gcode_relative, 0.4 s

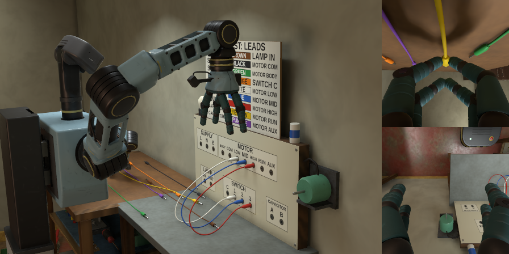R 320 -418 444, 0 0 -100, 0 100 0, 112, tips 19 -66 131, 19 66 131, -19 66 131, -19 -66 131. L 401 713 55, -15 75 -64, -98 -19 1, 6, tips 19 12 130, 19 -11 131, -19 -6 129, -19 6 129. Base. Camera -312 -1460 691, 45 87 -20, 88 -47 -3

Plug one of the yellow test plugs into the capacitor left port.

T2 G91 G1 X-2.4 Y10.9 Z-16.7 A0.0 B0.0 C0.0 S0.6
T2 M100 (thumb) 0.1 3.6 1.1
T2 M100 (index) 0.0 -5.6 2.8
T2 M100 (middle) 0.0 -3.4 1.7
T2 M100 (ring) 0.0 3.5 1.6
